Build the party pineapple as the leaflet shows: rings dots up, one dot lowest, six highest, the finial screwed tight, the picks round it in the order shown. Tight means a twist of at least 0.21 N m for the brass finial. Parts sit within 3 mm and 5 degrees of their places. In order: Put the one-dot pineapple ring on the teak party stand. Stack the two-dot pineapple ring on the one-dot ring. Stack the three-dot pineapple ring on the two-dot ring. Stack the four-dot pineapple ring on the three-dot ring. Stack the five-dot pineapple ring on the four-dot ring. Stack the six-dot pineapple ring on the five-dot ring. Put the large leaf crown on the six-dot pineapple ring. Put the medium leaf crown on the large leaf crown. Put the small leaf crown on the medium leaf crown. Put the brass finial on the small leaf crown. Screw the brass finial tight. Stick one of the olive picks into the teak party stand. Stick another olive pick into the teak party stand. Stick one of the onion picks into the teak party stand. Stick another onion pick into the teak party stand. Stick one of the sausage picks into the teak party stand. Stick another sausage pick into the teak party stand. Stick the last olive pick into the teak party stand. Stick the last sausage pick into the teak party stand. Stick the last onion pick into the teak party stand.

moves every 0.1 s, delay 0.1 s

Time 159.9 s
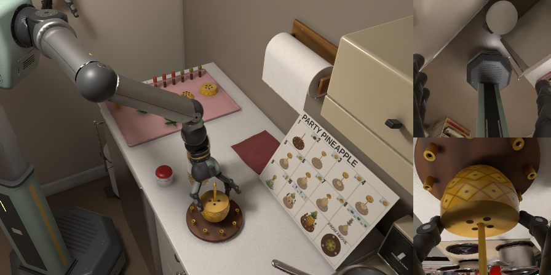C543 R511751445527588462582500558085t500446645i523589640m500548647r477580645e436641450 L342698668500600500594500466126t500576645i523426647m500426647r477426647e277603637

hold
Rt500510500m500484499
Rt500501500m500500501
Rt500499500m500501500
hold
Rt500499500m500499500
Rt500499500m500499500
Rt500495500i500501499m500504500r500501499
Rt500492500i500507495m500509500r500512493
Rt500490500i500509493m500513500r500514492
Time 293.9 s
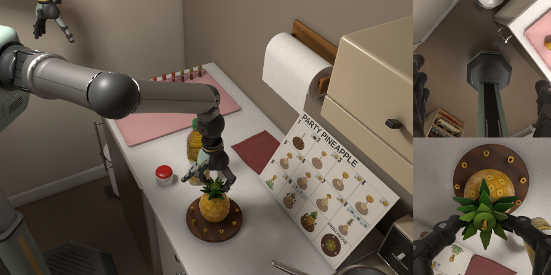C543 R511732444508599493410510542046t500467645i523600631m500531646r477598634e456621409 L351698612500600500594500466126t500576645i523426647m500426647r477426647e286603581

Ri500504496m500496500
Rm500492500r500503497
Rm500493500
Ri500503498m500496500r500502498
Rr500504497
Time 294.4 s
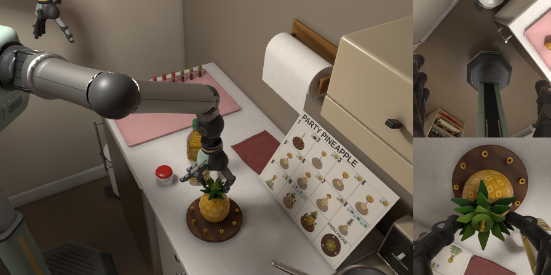C543 R511732444508599493410510542052t500465645i523600632m500535647r477600631e456621409 L351698612500600500594500466126t500576645i523426647m500426647r477426647e286603581

Rt500502500m500498500r500503497
Rt500501500r500502498
Rt500506499i500499501m500491498r500499501
Rt500501500i500501500m500498500r500501500
R499497499t500504499m500495499r500499500
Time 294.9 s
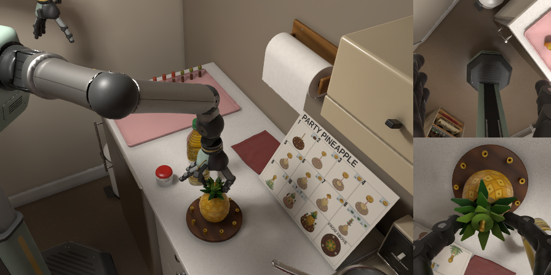C543 R511732444508599493410510542046t500467645i523602630m500531646r477602629e456621409 L351698612500600500594500466126t500576645i523426647m500426647r477426647e286603581

R499487499t500499500m500502501r500500499
R497475500r500502498
R488468505501496501500e490492493
R477470511501492502500r500504496
R465482517501487503500
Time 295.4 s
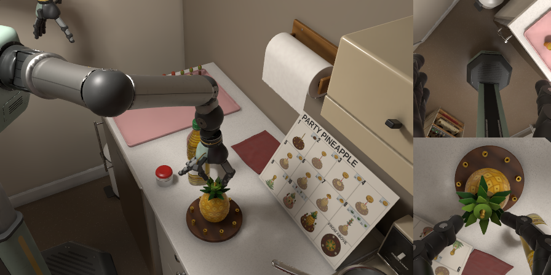C543 R509724445507600494409509540044t500468645i523602630m500530647r477600631e453618407 L351698612500600500594500466126t500576645i523426647m500426647r477426647e286603581

R456497522501483504500r500503497
R454505526501481505500
R454508527502480505500e503505502
R457511529502479505500
R460513531502478505500
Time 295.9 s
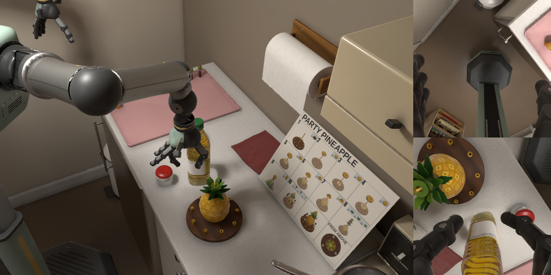C543 R487721457502600497400502510045t500468645i523602630m500530647r477600631e449615404 L351698612500600500594500466126t500576645i523426647m500426647r477426647e286603581

R463517535501475505500
R467519537501474504500
R470522538501473503500
R473524539501473503500
R475524540502473502500
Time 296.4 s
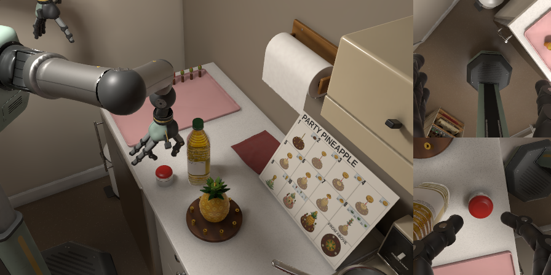C543 R470730475495600498405495468045t500468645i523602630m500530647r477600631e462623415 L351698612500600500594500466126t500576645i523426647m500426647r477426647e286603581

R476524540503473500500
R476523540504474497500
R476521541506476494500
R475520542508477492500
R475519542509479490500
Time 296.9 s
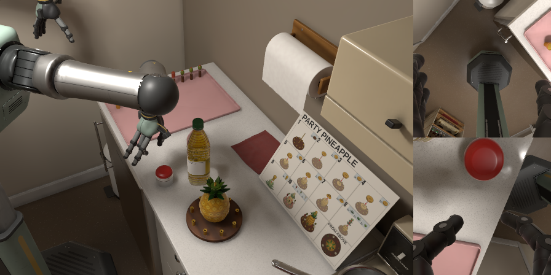C543 R456745500497600501436499423045t500468645i523602630m500530647r477601631e476640435 L351698612500600500594500466126t500576645i523426647m500426647r477426647e286603581

R475517543512480488500
R475517544514481486500
R475514544513481486500
R475510545511482487500e500533538
R474506546508481489500
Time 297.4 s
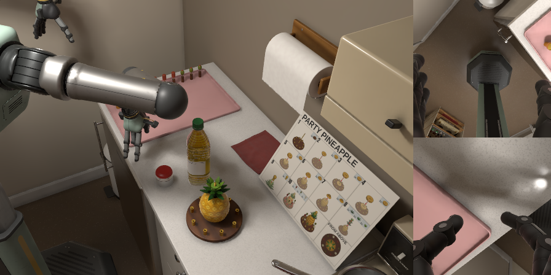C543 R443755524514596524473527408045t500468645i523602630m500530647r477601631e479659454 L351698612500600500594500466126t500576645i523426647m500426647r477426647e286603581

R475502547505480492500
R474499547501480495500
R475495547497481496500
R474492547493480498500e486511559
R474490546491480499500e485496563
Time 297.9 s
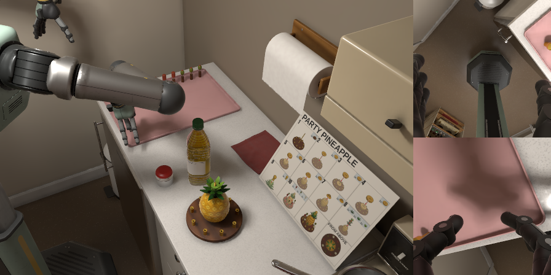C543 R429756550515592536512534407045t500468645i523602630m500530647r477601631e475673478 L351698612500600500594500466126t500576645i523426647m500426647r477426647e286603581

R474488546488480500500e483481568
R474486547486480501500e477470571
R474485547486480501500e471465568
R474486546486481501500e464463564
R474490544486481502500e455463562
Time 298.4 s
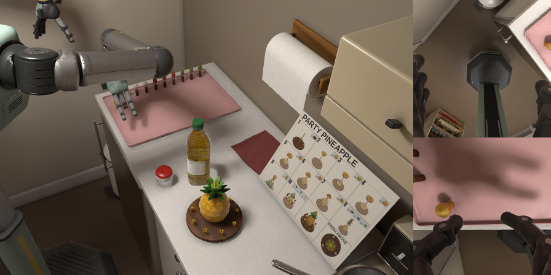C543 R417751573505598520543516411045t500468645i523602630m500530647r477601631e464663513 L351698613500600500594500466126t500576645i523426647m500426647r477426647e286602581

R477497539488483501500e451469553
R486507524493490501500e464488533
R494514510497496501500
R500512500500499500500
hold
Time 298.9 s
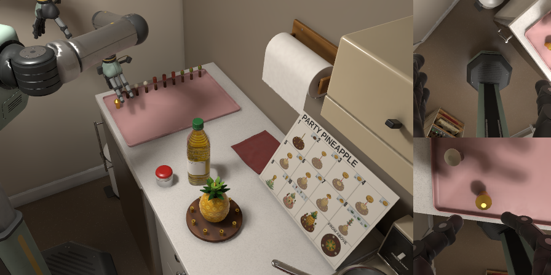C543 R406751592500600500566500425045t500468645i523602630m500530647r477601631e445652535 L350698613500600500594500466126t500576645i523426647m500426647r477426647e286602581

hold
hold
R499508499
R499516498
R499521497
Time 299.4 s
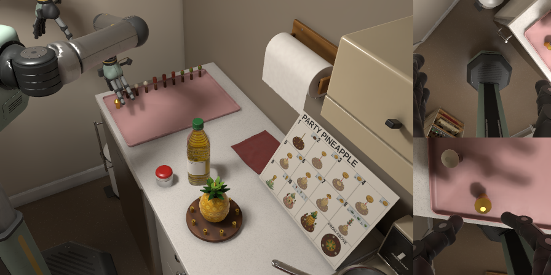C543 R406754592500600501567501425045t500468645i523602630m500530647r477601631e445653535 L351698612500600500594500466126t500576645i523426647m500426647r477426647e286602581

R500523498
R500520498
R500514498
R499506499
hold
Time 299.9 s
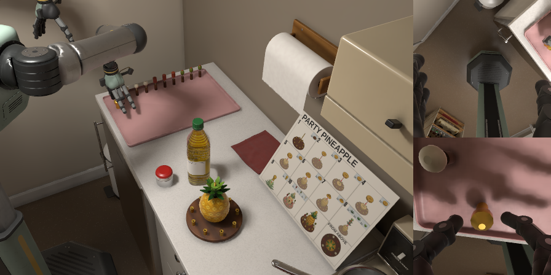C543 R406765591500600501567500425045t500468645i523602630m500530647r477601631e443659536 L351698612500600500594500466126t500576645i523426647m500426647r477426647e286602581

hold
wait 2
R500500499
R501500499
R501499498
hold
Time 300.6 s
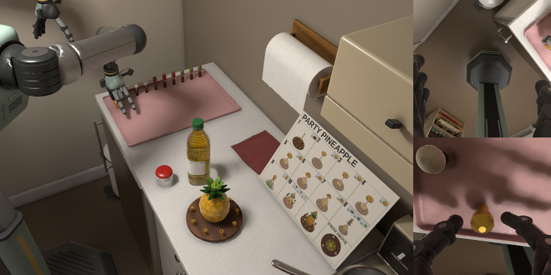C543 R406766592500600501567501425045t500468645i523602630m500530647r477601631e443660536 L351698612500600500594500466126t500576645i523426647m500426647r477426647e286602581

hold
R500499499
Rt500501500m500498500r500502498
Rt500504500m500495500
Rm500495500
Rt500504500m500495500
Rt500504500m500495500
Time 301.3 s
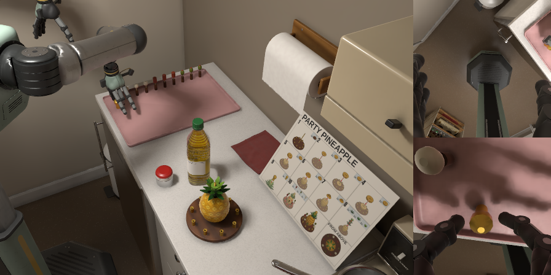C543 R407766591500600501567501425039t500470645i523602630m500527647r477600632e443660536 L351698612500600500594500466126t500576645i523426647m500426647r477426647e286602581

Rt500504500m500495500
Rt500504500m500495500
Rt500504500m500495500
Rt500504500m500495500
Rt500504501m500498500
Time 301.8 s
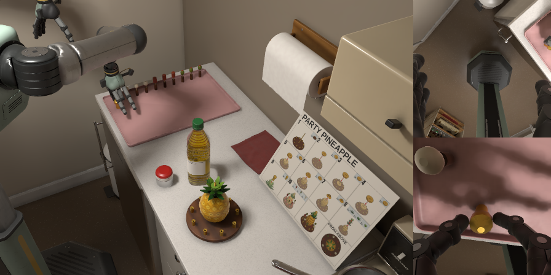C543 R407766591500600501567501425027t500475645i523602630m500520647r477600632e443660536 L351698612500600500594500466126t500576645i523426647m500426647r477426647e286602581

Rt500501500m500496499
Rt500505498i500499501m500490496r500501499
Rt500509497i500496504m500484494r500497502
Rt500510496i500493506m500483493r500494504
Rt500511497i500493506r500494504
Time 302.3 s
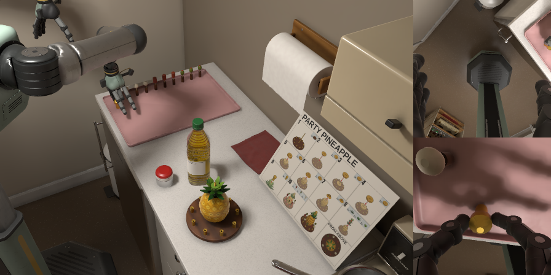C543 R407766591500600501567501425023t500477645i523600631m500518646r477598634e443660536 L351698612500600500594500466126t500576645i523426647m500426647r477426647e286602581

Ri500493505r500497502
Ri500494504m500484494r500499500
Ri500495503r500501499
Ri500494504r500502499
R500497499i500494504
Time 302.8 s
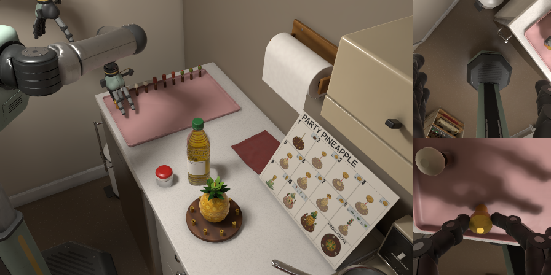C543 R407766591500600501567501425022t500477645i523590639m500517646r477586642e443660536 L351698612500600500594500466126t500576645i523426647m500426647r477426647e286602581

R500487499
R501477496
R507474483501502500500i500500499
R516478469503503500500
R522486458503505500500i500499500
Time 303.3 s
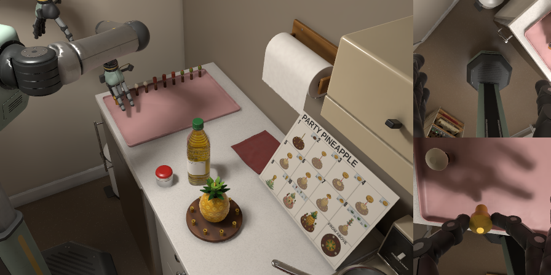C543 R408758589500600502566501425022t500477645i523584643m500517646r477589640e448655533 L351698613500600499594499466126t500576645i523426647m500426647r477426647e286602581

R525492452501506500500i500496502
R523496452495507502500i500494503
R522496452490508503500e521495473
R519495452488508503500e516485479
R518494452489508503500e515481479
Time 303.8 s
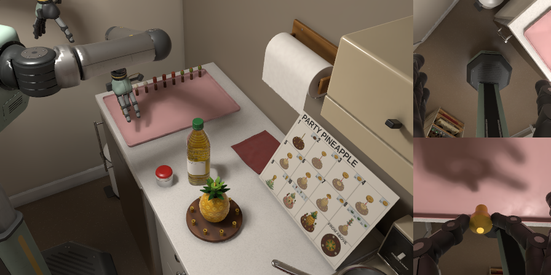C543 R421754564499600498556499417022t500477645i523579645m500517646r477589640e465653514 L351698612500600500594500466126t500576645i523426647m500426647r477426647e286602581

R519495450492507503500e518484473
R519496449495506502500e519492464
R520497447497505501500e519496456
R520497448499505501500
R519497450501505500500
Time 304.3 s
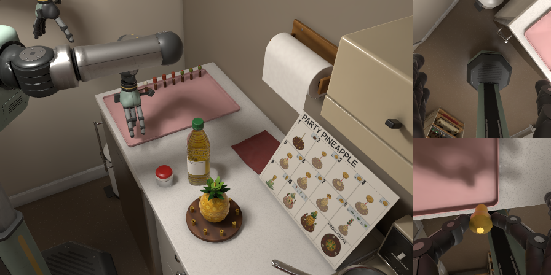C543 R430752540494599486547491412022t500477645i523578645m500517646r477589640e476646495 L351698613500600500594500466126t500576645i523426647m500426647r477426647e286602581

R518497450501504500500
R517497450501504500500
R518497450502504499500
R519497450503503499500
R519497450503503499500
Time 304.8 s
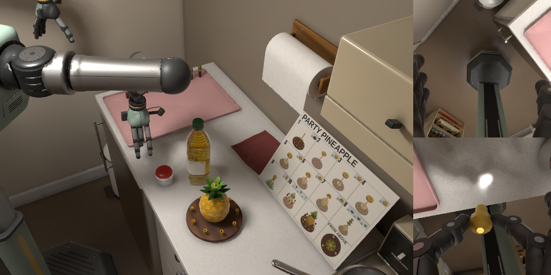C543 R443751510492599490538493408022t500477645i523578645m500517646r477589640e481647461 L351698612500600500594500466126t500576645i523426647m500426647r477426647e286602581

R520495450503504499500
R521494451503504499500
R522492453502503499500e470496435
R524490454502503499500e468486445
R527487455502504499500e466479453 Le503500500
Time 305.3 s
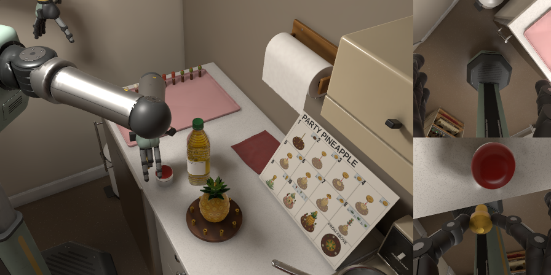C543 R455748484493600496532498405022t500477645i523578645m500517646r477589640e469647420 L351698612500600500594500466126t500576645i523426647m500426647r477426647e286603581

R528485457502504499500e467476461
R530483461502503498500e471477472
R533479463501503498500
R534476467501503498500e480477486
R535473470e485477491
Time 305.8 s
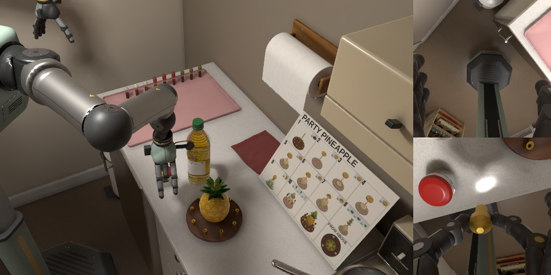C543 R472740462495600500526501403022t500477645i523578645m500517646r477589640e451635400 L351698612500600500594500466126t500576645i523426647m500426647r477426647e286603581

R536470476500502498500e493473500
R537467480500502498500e497475504
R537467482500502498500e500473509
R537467482e502477510
R537468482500502498500e505483511
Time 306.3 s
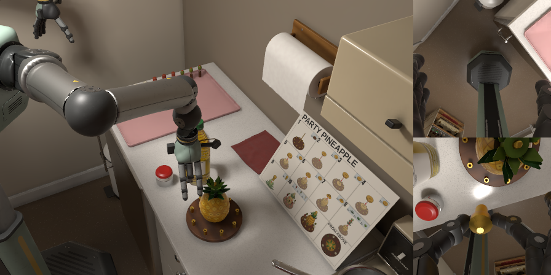C543 R492724449498600501522502403022t500477645i523578645m500517646r477589640e446621399 L351698612500600500594500466126t500576645i523426647m500426647r477426647e286603581

R533475484e506482513
R522492489e508488512
R510508495499500499500t500511496m500485495
R501510498
hold
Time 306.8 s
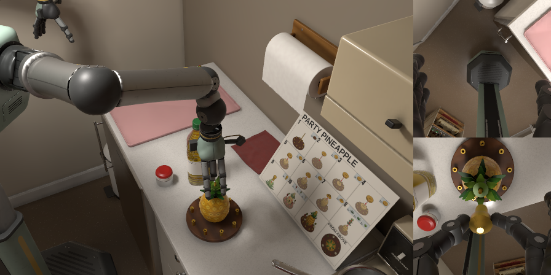C543 R507715443499600501521501402022t500477645i523578645m500517646r477589640e449614405 L351698612500600500594500466126t500576645i523426647m500426647r477426647e286602581

hold
hold
hold
hold
hold
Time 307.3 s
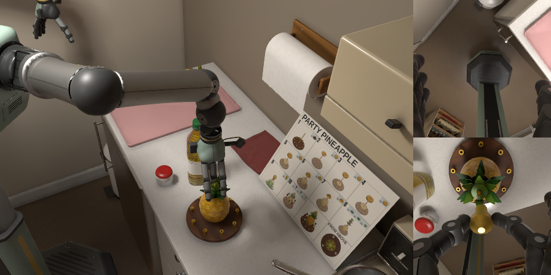C543 R507717442500600500521500402022t500478644i523578645m500518647r477589640e449615405 L351698612500600500594500466126t500576645i523426647m500426647r477426647e286602581

R498499500
hold
hold
hold
R500499499
R501500500
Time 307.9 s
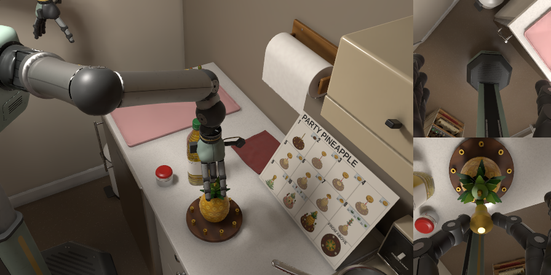C543 R507717442500600500521500402022t500478644i523578645m500518647r477589640e449615405 L351698612500600500594500466126t500576645i523426647m500426647r477426647e286602581

R503501501
R505501501
R506500502
R505500502501500500500
R503500501
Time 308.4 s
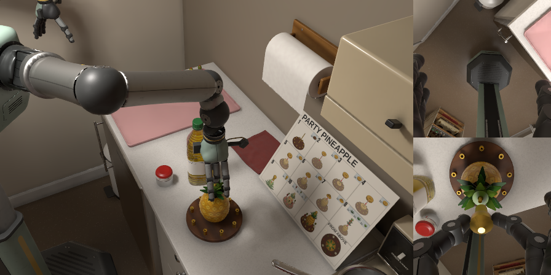C543 R510718443500600500521500402022t500478644i523578645m500518647r477589640e451616406 L351698612500600500594500466126t500576645i523426647m500426647r477426647e286602581

R502500500
hold
R499500500
R498502500
R498504499
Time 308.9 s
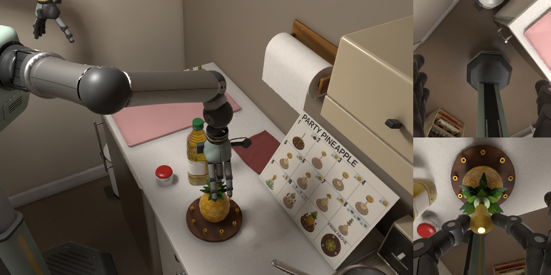C543 R511719444500600501521501402022t500478644i523578645m500518647r477589640e453616407 L351698612500600500594500466126t500576645i523426647m500426647r477426647e286602581

R498505499
R499504500
R499504500
R498504499
R498502499
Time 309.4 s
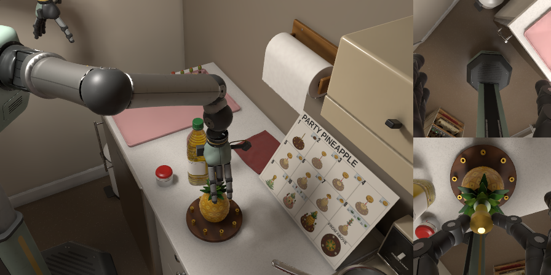C543 R511721444500600501521501402022t500478644i523578645m500518647r477589640e453617407 L351698612500600500594500466126t500576645i523426647m500426647r477426647e286602581

hold
hold
R498500499500522500500t500512496m500481493
R498500498500543500500e500512495
R497500498500550501500
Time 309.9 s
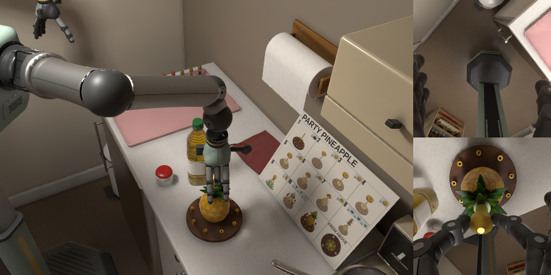C543 R511722444500600501498501400022t500478644i523578645m500518647r477589640e453618407 L351698612500600500594500466126t500576645i523426647m500426647r477426647e286602581

R497500498500552501500
R497500498500553501500e500513495
R497500498500553501500e500505498
R497500498500552501500
R497500499500553501500e501500501
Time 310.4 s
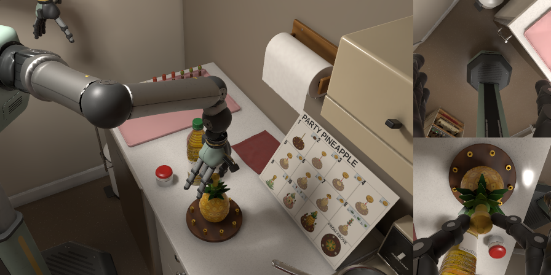C543 R511722444500600501417500444022t500478644i523578645m500518647r477589640e453623404 L351698612500600500594500466126t500576645i523426647m500426647r477426647e286602581

R497500499500552500500e500500500
R497500499500552500500
R497500499500553501500e501499501
R497500499500552501500
R497500499500552501500e501497502
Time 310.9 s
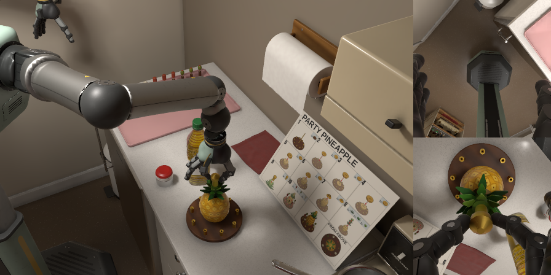C543 R511722444500600501407500538022t500478644i523578645m500518647r477589640e452623404 L351698612500600500594500466126t500576645i523426647m500426647r477426647e286602581

R497500499500552501500
R497500499500553501500
R497500499500552501500e502499502
R497500499501552501500
R498500499500552501500e502497503
